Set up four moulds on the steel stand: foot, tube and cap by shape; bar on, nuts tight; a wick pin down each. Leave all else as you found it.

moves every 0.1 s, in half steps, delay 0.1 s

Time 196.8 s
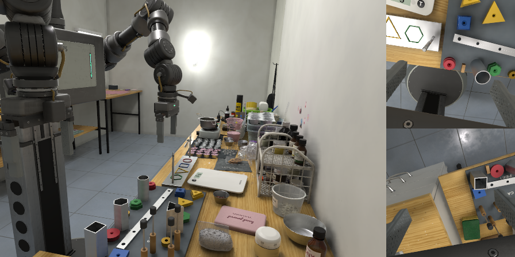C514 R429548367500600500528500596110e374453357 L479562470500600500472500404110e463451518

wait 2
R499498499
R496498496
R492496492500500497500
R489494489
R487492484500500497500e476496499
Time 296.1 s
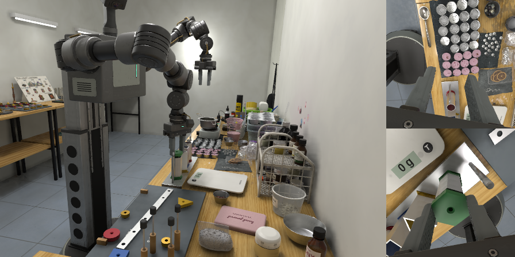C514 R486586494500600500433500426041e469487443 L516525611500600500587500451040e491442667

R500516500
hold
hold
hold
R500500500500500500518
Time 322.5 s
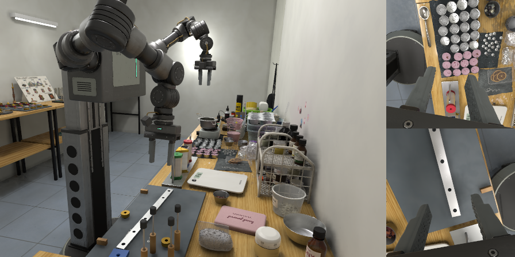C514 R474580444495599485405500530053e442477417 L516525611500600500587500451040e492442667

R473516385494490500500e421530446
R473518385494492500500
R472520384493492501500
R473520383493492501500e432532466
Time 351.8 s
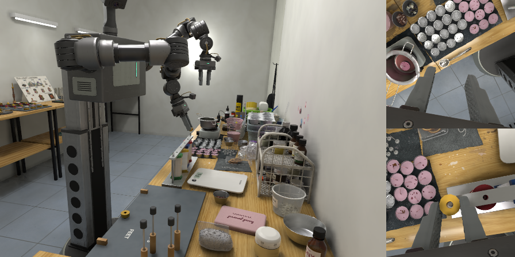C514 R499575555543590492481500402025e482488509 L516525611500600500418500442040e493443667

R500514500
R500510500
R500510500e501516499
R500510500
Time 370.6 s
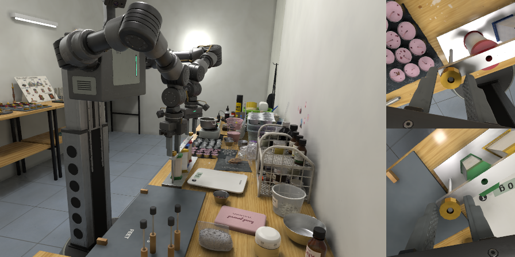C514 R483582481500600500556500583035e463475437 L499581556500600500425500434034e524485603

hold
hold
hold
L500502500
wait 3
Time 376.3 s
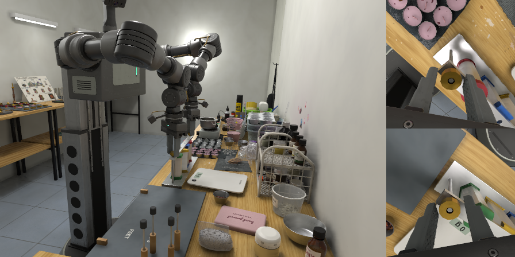C514 R483582481500600500425500566035e461486432 L499581556500600500556500417034e522474598

R500498500500382500500 L499500501500382500500e503506506
R500500500500382500500 L499500501500382500500
R500498500500382500500e503484506 L499500499500382500500
R497500500500382500500 L500500500500384500500
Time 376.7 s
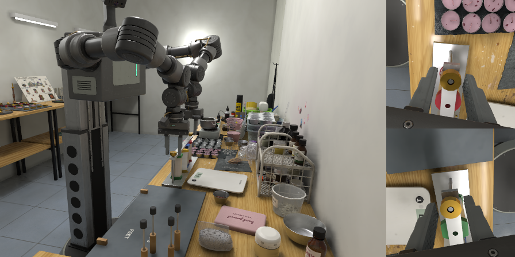C514 R483582481500600500400500490035e461484433 L499581556500600500599500485034e522476599

R499500501500382500500 L501500501500382500500e501508504
R500500500500382500500 L500500500499382499500
R500500500500382500500e503486506 L499500499499382499500
R500500500500382500500 L497500500500382500500
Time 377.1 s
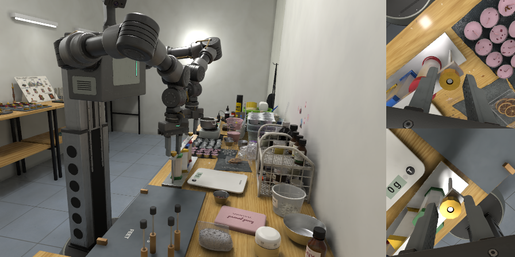C514 R483582481499600500432499427035e462482433 L499581556500600500584500554034e523477600

R500500500500382500500 L500500500500382500500
R500498500500382500500e503486506 L500500500500384500500e501508504
R500498500500382500500 L501500501500382500500
R500500500500382500500 L500498500500382500500
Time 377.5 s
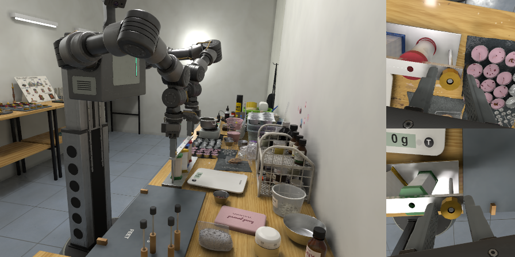C514 R483582481500600499518500402035e462479435 L499582556500600500508500600034e523480601

R500500500500382500500e503486506 L500500500500382500500e501508504
R500500500500384500500 L500500500500382500500
R500498500500384500500 L500500500500382500500
R499500501501384501500e503488506 L500500500500384500500e501508504
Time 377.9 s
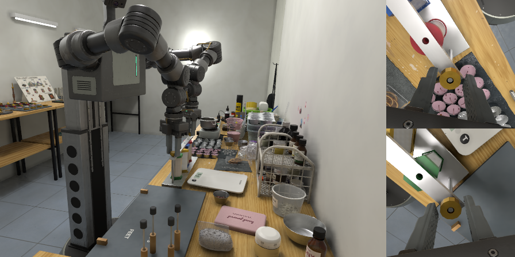C514 R483582481500600500584500446035e463477436 L499581556500600500431500573034e524483602

R500500500500382500500e500500500 L500500500500384500500
R500500500500382500500 L499500501500384500500
R499500499500382500500 L497500500500382500500
R500498500500382500500 L499500499500382500500e501508501
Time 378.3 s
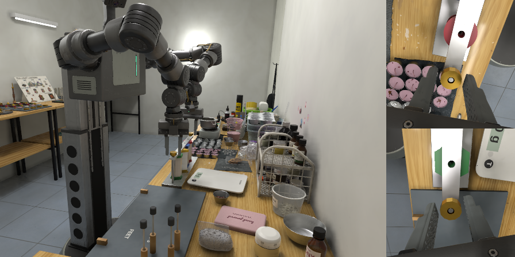C514 R483582481500600500597500525035e463476436 L499582556500600500400500500034e524485603

R500500500500382500500 L500500500500382500500
R500500500500406500500 L500500500500406500500
R500500500500452500500 L499500501500450500500
hold
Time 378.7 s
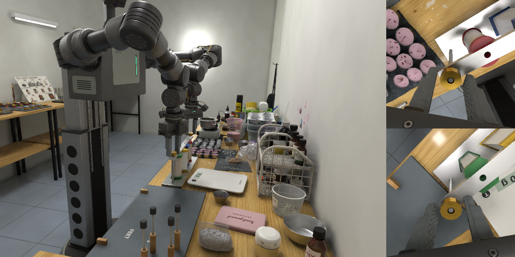C514 R483582481500600500561500580035e463475437 L499582556500600500422500438034e524486603

hold
hold
R499500501500500500465 L500500500500500500465
hold
hold
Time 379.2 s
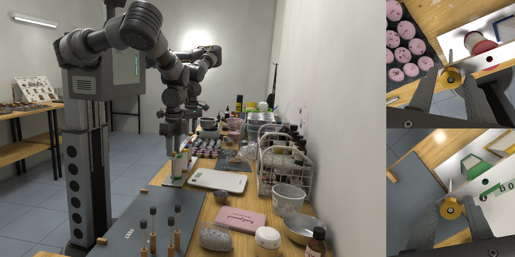C514 R483582481500600500555500583027e463475437 L499582556500600500426500433034e524486603

hold
hold
hold
R500500500500524500500 L500500500500526500500
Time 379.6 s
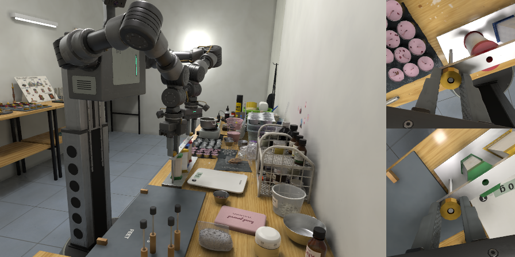C514 R483582481500600500555500583025e463475437 L499582556500600500426500433025e524486603

R500500500500568500500 L500500500500570500500e500494500
R500500500500604500500 L500500500500604500500
R500500500500616500500 L500500500500614500500e499484496
R500500500500618500500 L500500500500616500500
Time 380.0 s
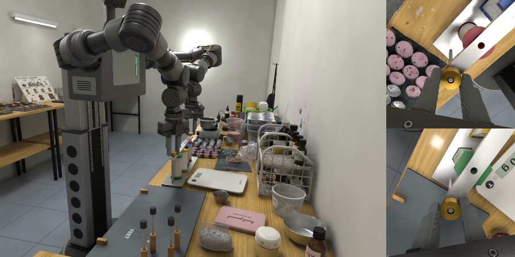C514 R483582481500600500589500546025e463476436 L499582556500600500403500477025e524485603

R500500500500618500500 L500500500500618500500
R500500500500618500500 L500500500500618500500
R500500500500618500500e497510494 L497500500500618500500e499488496
R499500499500618500500 L497500500500618500500
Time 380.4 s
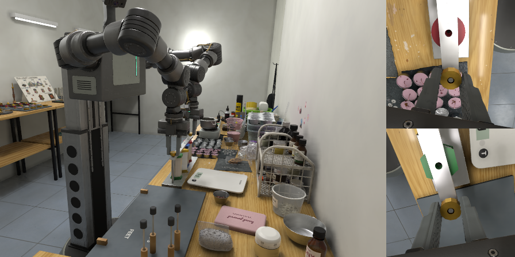C514 R483582481500600500590500456025e462480435 L499582556500600500423500564025e524483602

R499500499500618500500 L497500500500618500500
R497500500500618500500e497510494 L497500500500618500500e499488496
R497500500500618500500 L497500500500620500500
R497500500500618500500 L497500503500620500500
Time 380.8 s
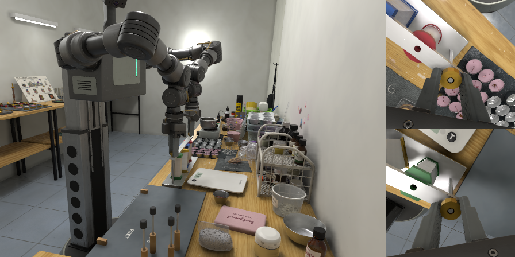C514 R483582481500600500529500404025e462482434 L499582555500600500495500600025e523480601

R497500500500618500500 L497500503500618500500
R499500501500618500500e499510496 L497500503501616499500e497486492
R499500501500620500500 L497500503501618499500
R497500503500620500500 L497500503500618500500
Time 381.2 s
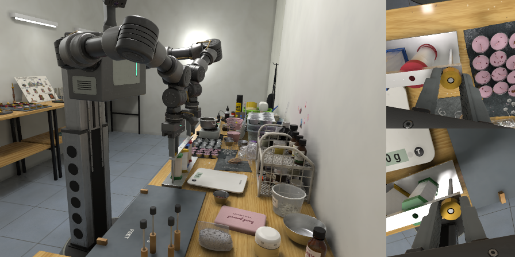C514 R483582481499600500458500409025e461484433 L499582555500600500562500578025e523479600

R497500503500618500500 L497500503501618501500
R497500503500618500500e499508499 L499500504500620500500e494486492
R497500503500618500500 L499498504500618500500
R497500503500618500500 L499498504501618499500
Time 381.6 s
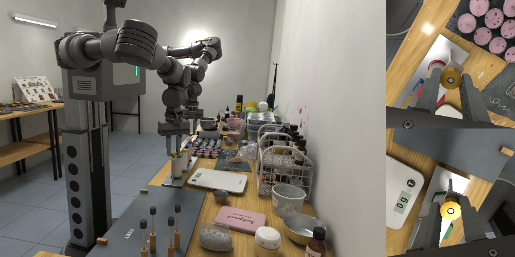C514 R483582481500600500405500469025e460486432 L499582555500600499600500507025e523477599

R500498503500620500500 L499498504501618499500
R500498503500618500500e500504500 L500498503501618499500
R500498503500618500500e504484507 L500498503500618500500
R500498503500618500500 L500498503500618500500
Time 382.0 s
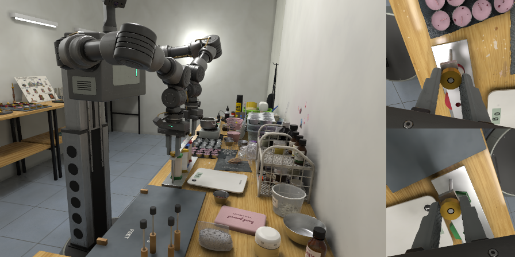C514 R483582481500600500413500549025e460488431 L499582555500600500573500432025e522475598

R500498503500618500500e501498501 L500498503500618500500e494484492
R500498503500618500500 L500498503501618499500
R501498501500618500500 L500498503501618499500
R501498501500594500500 L501498501500592500500
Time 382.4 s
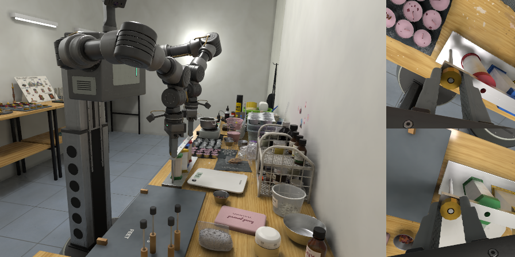C514 R483582481500600500477500597025e460488431 L499582555500600500499500400025e521472597

R501498501500550500500 L501498501500550500500
R501498501500516500500
hold
hold
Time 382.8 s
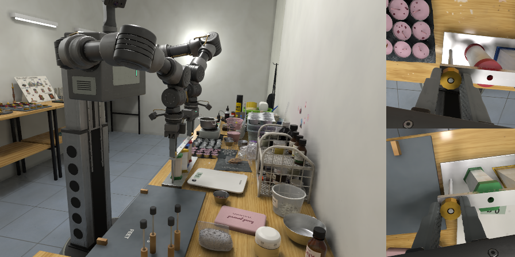C514 R483582481500600500510500599025e460489431 L499582555500600500467500405025e521472596

R501498501500498500510 L501498501500500500510
L501498501500500500509
hold
hold
R500502500500492500500 L499500501500492500500
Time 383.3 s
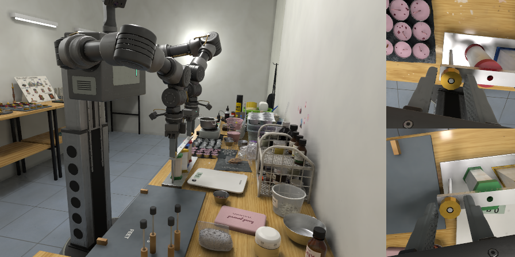C514 R483582481500600500509500600035e460489431 L499582556500600500467500405035e521472597

R499502499500456500500e503490503 L499500499500454500500e499500496
R499500499500414500500 L499500499500412500500
R500498500500388500500 L500500500500388500500
R500500500500382500500 L499502501500382500500
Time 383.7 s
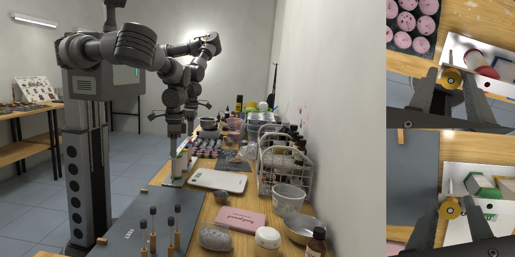C514 R483582481500600500471500596035e460488431 L499582555500600500507500400034e521473597

R500500500500382500500e504486507 L500500500500382500500e503510506
R500500500500382500500 L500500500500384500500
R499498501500382500500 L500498500500382500500
R499498501500382500500 L499500501500382500500e503508506
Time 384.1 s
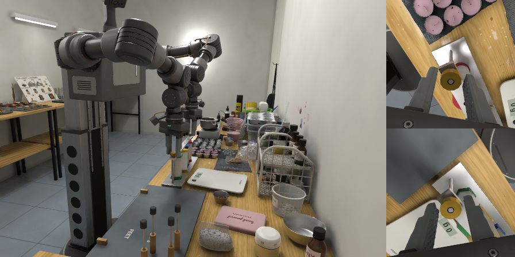C514 R483582481500600500410500543035e461485432 L499582555500600500578500437034e522475598

R500500500500384500500 L500500500500384500500
R500500500500382500500e503486506 L500500500500382500500
R500500500500382500500 L500500500500382500500
R500498500500382500500 L499500501500382500500e503508506
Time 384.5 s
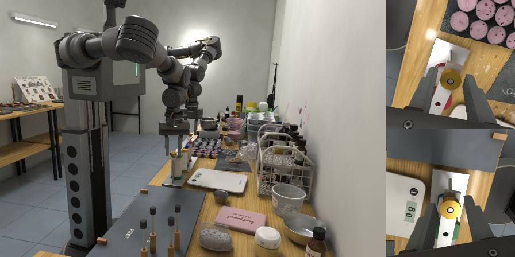C514 R483582481499600500404499473035e461484433 L499582555500600500600500504034e522477599

R500500500500382500500 L499500499499382499500
R500500500500380500500e504484507 L500500500500382500500
R499500499500382500500 L500500500500382500500
R500500500500384500500 L500500500500382500500
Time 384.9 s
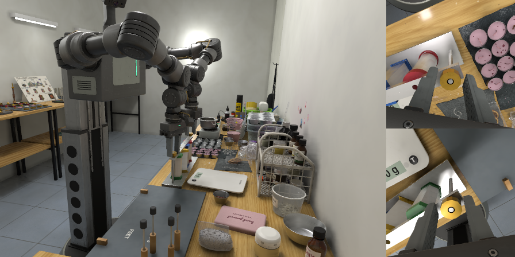C514 R483582481499600500455499411035e462481434 L499582556500600500565500576034e523479600

R499500501500382500500e503486506 L500500500500382500500e500508503
R500500500500382500500 L500500500500382500500
R500498500500382500500 L500500500500382500500
R500498500500382500500e503486506 L499500501500382500500e500508503
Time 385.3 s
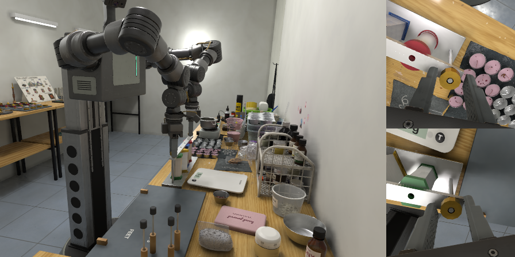C514 R483582481500600500534500406035e463478436 L499582556500600500489500599034e524481601

R500500500500382500500 L499500501500382500500
R500500500501382501500 L500498500500384500500
R499500501501382501500e497504494 L500500500500384500500
R500500500500384500500 L500500500500382500500
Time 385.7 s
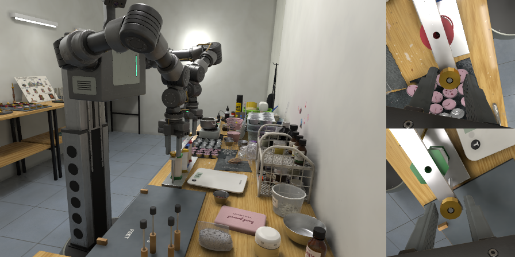C514 R483582481500600499592500461035e463476437 L499582556500600500419500559034e524483602

R500500500500382500500 L499500499500382500500e501508501
R500500500500382500500 L500500500500382500500
R499498501500384500500 L500500500500382500500
R499500501500390500500 L499500501500388500500e503506506
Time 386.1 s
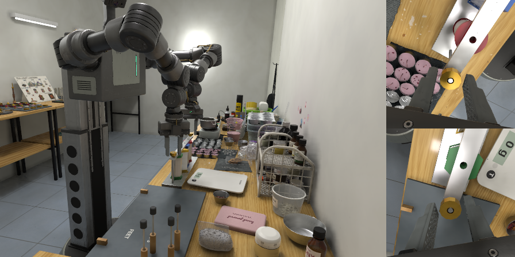C514 R483582481500600500591500541035e463476437 L499582555500600500402500482034e524485603

R500500500500428500500 L500500500500428500500
R500500500500470500500 L500500500500470500500
R500500500500494500500
hold
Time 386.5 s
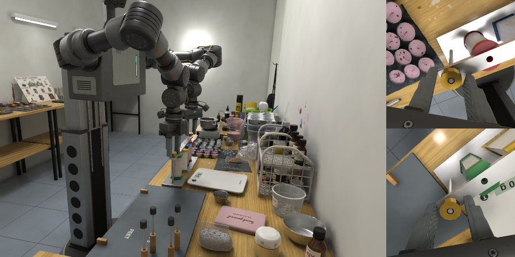C514 R483582481500600500558500581035e463475437 L499582556500600500425500434034e524486603

hold
R500500500500500500465 L499500501500500500465
hold
L500500500
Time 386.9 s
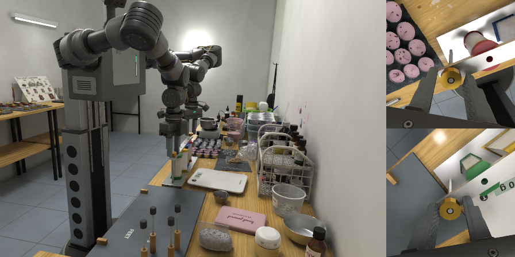C514 R483582481500600500558500582026e463475437 L499582556500600500425500434027e524486603

hold
R500500500500526500500 L500500500500526500500
R500500500500568500500 L500500500500570500500
R500500500500602500500 L500500500500602500500e499488496
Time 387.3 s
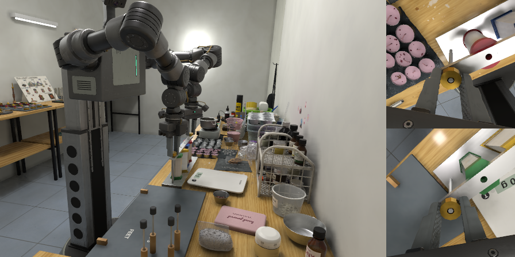C514 R483582481500600500573500568025e463476437 L499582556500600500413500451025e524486603

R500500500500616500500 L500500500500616500500
R500500500500618500500e499510496 L500500500500618500500
R500500500500618500500 L500500500500618500500
R500500500500618500500 L499500499500618500500
